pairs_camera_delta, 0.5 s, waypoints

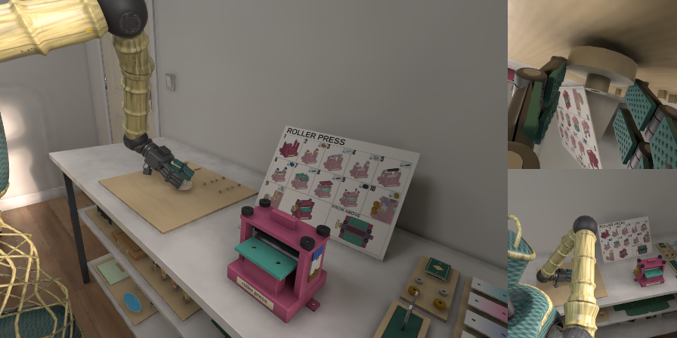R -260 32 981, 78 62 -8, 33 -31 89, 54. Base. Camera 442, 7 -93 -35

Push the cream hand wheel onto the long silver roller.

position x=+4 y=-22 z=-33 rotation rx=+9.8 ry=-5.5 rz=+23.4 grip=-13
